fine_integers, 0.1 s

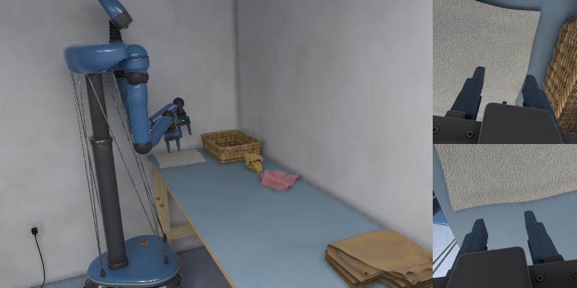R 309 9 111, 11 10 -99, 99 -9 10, 51. L 458 205 145, 16 2 -99, 98 -12 15, 52. Base. Camera -343 -2194 788, 38 88 -28, 91 -41 -5
30938,934,11091,23059,21169,2271,5108,45827,20541,14504,22786,20251,2014,5221,0,0,0

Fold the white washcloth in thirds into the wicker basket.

31175,1694,10059,23143,21064,1739,5108,43119,22603,13145,23154,20532,1696,5221,2,13,1
